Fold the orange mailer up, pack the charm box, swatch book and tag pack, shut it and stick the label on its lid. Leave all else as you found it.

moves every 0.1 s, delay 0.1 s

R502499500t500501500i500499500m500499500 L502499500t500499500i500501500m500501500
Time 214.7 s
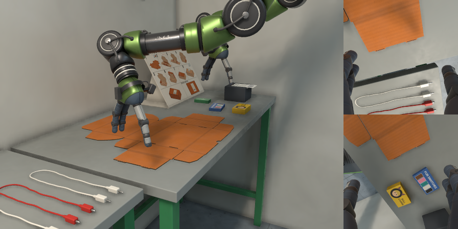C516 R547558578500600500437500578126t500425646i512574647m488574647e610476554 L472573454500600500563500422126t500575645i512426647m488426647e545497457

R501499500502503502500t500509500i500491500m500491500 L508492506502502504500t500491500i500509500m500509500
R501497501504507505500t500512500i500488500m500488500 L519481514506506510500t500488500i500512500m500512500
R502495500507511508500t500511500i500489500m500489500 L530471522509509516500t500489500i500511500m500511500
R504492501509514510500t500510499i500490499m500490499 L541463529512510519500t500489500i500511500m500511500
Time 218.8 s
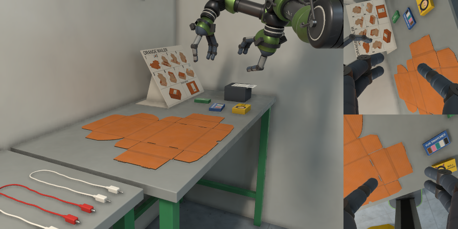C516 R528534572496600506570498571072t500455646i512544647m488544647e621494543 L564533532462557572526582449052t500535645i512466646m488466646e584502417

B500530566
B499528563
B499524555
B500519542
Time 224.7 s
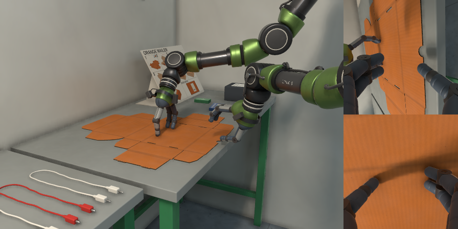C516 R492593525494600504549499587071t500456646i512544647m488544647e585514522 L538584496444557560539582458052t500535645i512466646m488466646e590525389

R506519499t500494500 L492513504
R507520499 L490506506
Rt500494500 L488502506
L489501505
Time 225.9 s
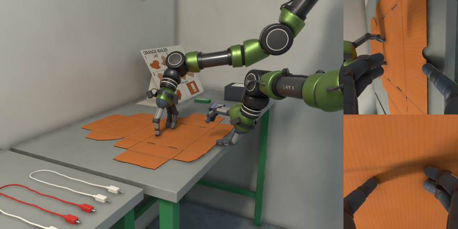C516 R492593525494600505549499587072t500454645i512544647m488543646e586515522 L535584497441549564534587465060t500543646i512466646m488466646e590525388

Rm500503502 L503495500497500498500t500487500
Rm500503502 L508509498493501494500t500486499
Rm500503502 L509523497491501492500t500497499
L506523498493500493500t500503500
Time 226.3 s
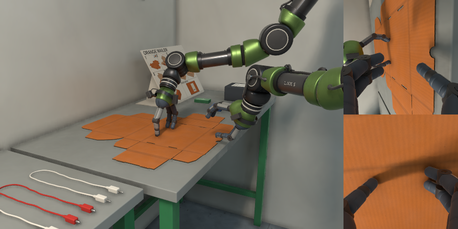C516 R492593525494600505549499587072t500455645i512544647m488544646e586515522 L536582496441550563534587464049t500532646i512466646m488466646e590524387

L502516500495500496500
L497508502
Rm500504503 L490504505
L488499506502500501500
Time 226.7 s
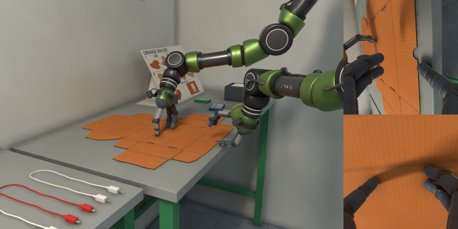C516 R492593525494600505549499587072t500455645i512544647m488544646e586515522 L537588496444557560539582458052t500535646i512466646m488466646e589525390

L491493504505500505500
Rm500504502 L494486502507500507500t500502500
L493481502508500508500
L490477505t500497499
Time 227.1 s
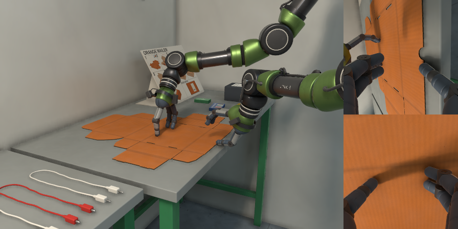C516 R492593525494600506549498587072t500454646i512544647m488543647e585515521 L535586497442553562536585461056t500539646i512466646m488466646e590525390

Rm500505501 L485475508503500503500t500493499
L478475513500500500500t500490499
L471475517497500499500t500487499
Rm500506501 L465477522497500498500t500484500
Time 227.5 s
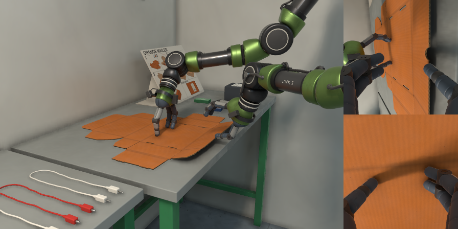C516 R492593525493600506549498587072t500454646i512544647m488544647e585515522 L533579498441550564535587464062t500545645i512466646m488466646e591525390

Rt500496500 L459482526497500499500t500484500
L455492527498500499500t500489501
L456501525498500499500t500498501
L461507516498500499500t500505501
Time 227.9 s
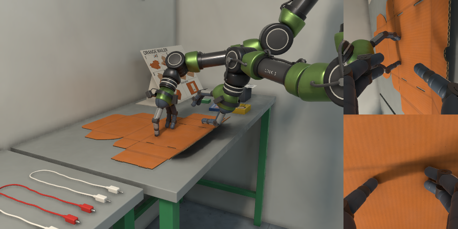C516 R492593525493600506549499587073t500455645i512544647m488544646e585515521 L522572504443555561538583460046t500529644i512466646m488466646e588528402

L464514508498500499500t500507501
Rt500497501 L467521502498500498500
L470526498498500498500t500504500
Rm500506502 L476530496498500498500
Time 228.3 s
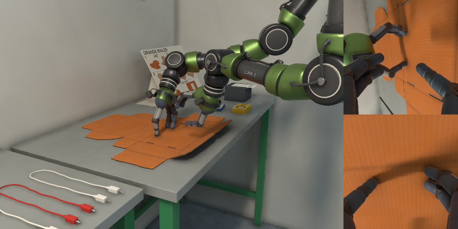C516 R492593525494600505549499587073t500454645i512544647m488544646e585515522 L509576508444558560539582458051t500534646i512466646m488466646e583529412

L482532497497500498500
L489528498497500498500
L493517499
L500500497500501499500
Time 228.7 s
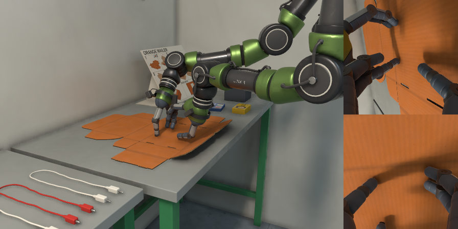C516 R492593525494600505549499587073t500454645i512544647m488544646e585515522 L503586507446561558541580455053t500536645i512466646m488466646e580529417

L507481493501503501500
L516470488502505501500
L524469481502506502500
L528478474501507501500
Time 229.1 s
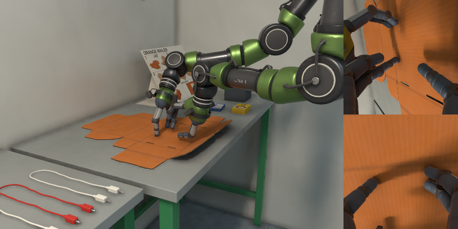C516 R492593525494600505549499587073t500454645i512544647m488544646e585515522 L504582505447560560540580455052t500535645i512466646m488466646e582529414

Rt500497502 L528490467499509499500
Rm500506503 L519501462497512498500
L505508458495514496500
Rt500497501 L490511457494516496500
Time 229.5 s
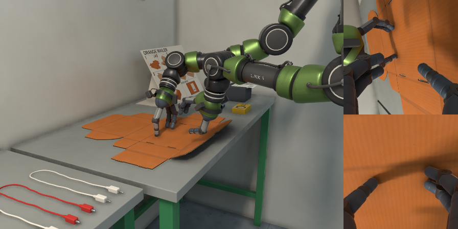C516 R492593525493600505549499587072t500455646i512544647m488544647e585515522 L513577495454561565535579451053t500536645i512466646m488466646e591528404

L480510457493517496500
Rt500500499i500498500m500501500 L479507465494514497500
Rt500504499i500495500m500496499 L486504479496509498500
Rt500508499i500493499m500493499
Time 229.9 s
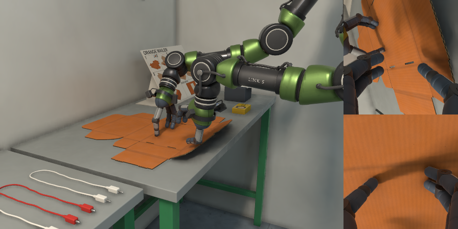C516 R492593525494600505549498587072t500455646i512544647m488544647e585515522 L509580481469567568528574440053t500536645i512466646m488466646e594528407

Ri500496500m500494500
Rt500505501i500499500m500495501
Rt500504501i500502501m500496502
Rt500503501i500503500
Rt500502501m500497502
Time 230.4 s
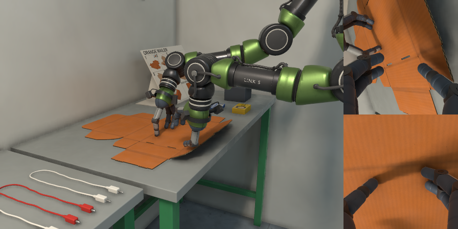C516 R492593525493600505549499587070t500455645i512540647m488545645e586515522 L508581478472568567527573437053t500536645i512466646m488466646e593528408

Ri500503500
Rt500501501 L499501501
Ri500502500m500498501
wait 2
R509519499t500501501m500499502 L510491515502494502500
R509520499 L520482529504489503500
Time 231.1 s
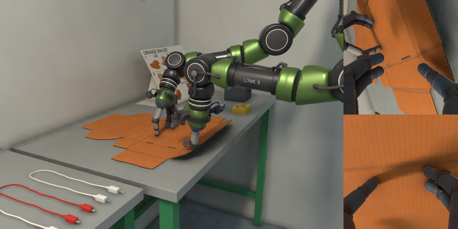C516 R492593525493600505549499587072t500455645i512543647m488545645e586515522 L508581479472568567527573437053t500536645i512466646m488466646e593528408

L528475539506485504500
R509521499 L531474542506484504500
L531474543507483504500
L532476540507484503500
